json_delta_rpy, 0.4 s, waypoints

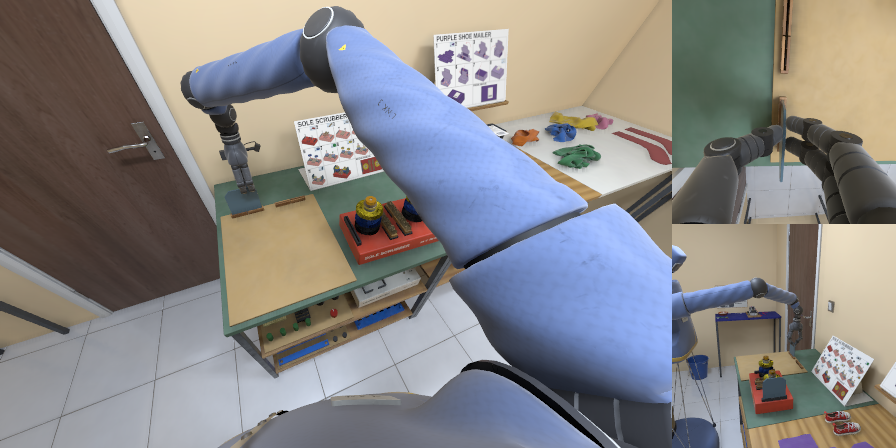R 899 167 895, -9 -1 -100, -98 -16 9, 0, tips 0 -12 177, 15 11 178, -15 11 178. Head -12 47. Camera 136 -18 1451, 66 -14 -73, -21 -98 0

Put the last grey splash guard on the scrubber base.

{"arm": {"position": {"x": 0.0, "y": 0.4, "z": 15.6}, "rotation": {"roll": 0.1, "pitch": -0.1, "yaw": -0.1}, "thumb": {"thumb_x": 0.0, "thumb_y": 18.0, "thumb_z": -9.0}, "index": {"index_x": 0.0, "index_y": -14.0, "index_z": -6.0}, "middle": {"middle_x": 0.0, "middle_y": -14.4, "middle_z": -6.3}}}
